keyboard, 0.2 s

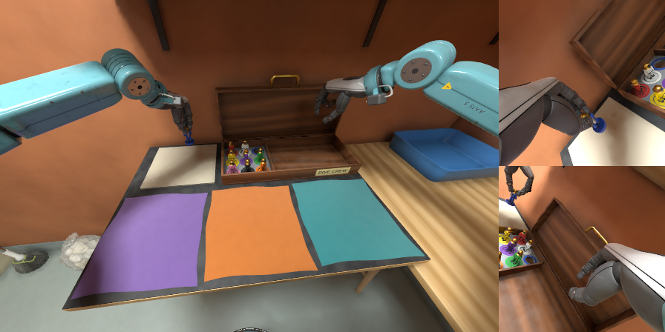R 218 228 471, -16 95 25, -52 -30 80, 11, tips 15 28 124, 16 65 125, 7 44 74. L -205 276 478, 1 100 9, -13 9 -99, 7, tips 16 -36 124, 21 -58 126, 4 -58 124. Base. Head -3 43. Camera 427, 0 68 73, 100 0 0

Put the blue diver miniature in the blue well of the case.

L> d34 r1 w1 x7
